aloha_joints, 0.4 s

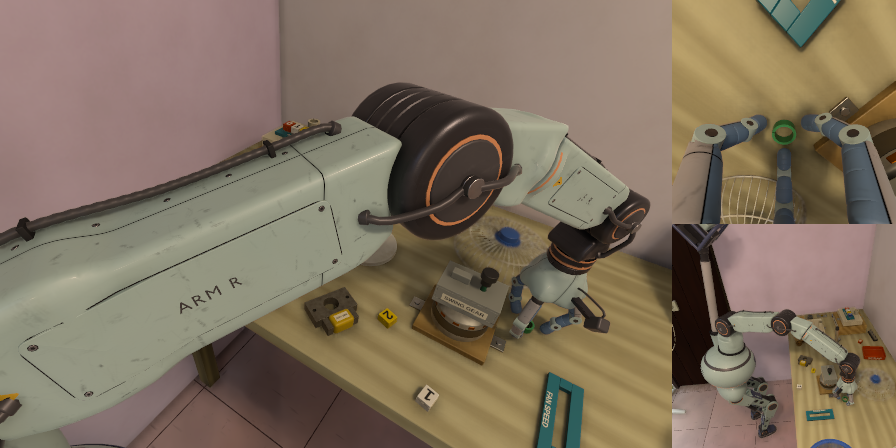R joints 56 64 48 8 62 -137, 357 -571 17, 0 -1 -100, 21 98 -1, 45, tips 0 -31 146, 27 15 147, -26 15 147. Torso joints 253. Camera -80 -249 529, 78 6 -63, 13 -99 7
[0.974, 1.119, 0.843, 0.146, 1.086, -2.390, 0.32, 0.000, -0.031, 0.146, 0.027, 0.015, 0.147, -0.026, 0.015, 0.147, 0.253]

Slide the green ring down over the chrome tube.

[0.974, 1.119, 0.843, 0.145, 1.086, -2.390, 0.24, 0.000, -0.024, 0.146, 0.020, 0.012, 0.147, -0.021, 0.012, 0.147, 0.253]
